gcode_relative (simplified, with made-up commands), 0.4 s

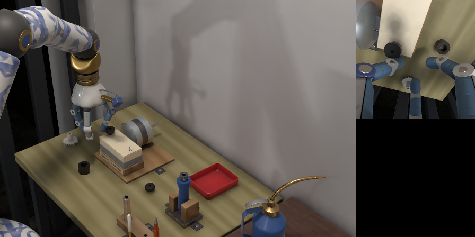R 479 282 91, 0 0 -100, -99 10 0, 39, tips 0 -28 147, 23 13 146, -23 13 147. Base. Camera -40 -891 950, 47 70 -55, 83 -56 0

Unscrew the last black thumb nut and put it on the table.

G91 G1 X14.0 Y-24.0 Z0.0 A0.0 B0.0 C0.0 S38.0
M100 (thumb) 0.0 1.4 -0.5
M100 (base) -0.1 -0.1 0.0
